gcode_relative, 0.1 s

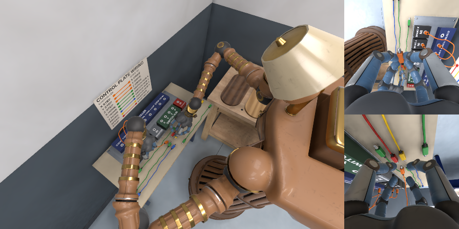R 502 2 79, 22 46 -86, -37 86 36, 42, tips 0 -31 179, 31 0 179, 1 31 178, -31 0 179. L 541 295 316, 0 1 -100, 74 67 1, 13, tips 0 17 176, 15 -7 175, 3 -16 175, -13 8 173. Base. Camera 230 510 1221, 28 -46 -84, -86 -50 -1

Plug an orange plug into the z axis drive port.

T1 G91 G1 X0.0 Y0.0 Z0.0 A0.0 B0.0 C0.0 S42.2
T2 G91 G1 X-3.8 Y-18.9 Z10.4 A0.3 B-0.4 C-0.7 S0.0
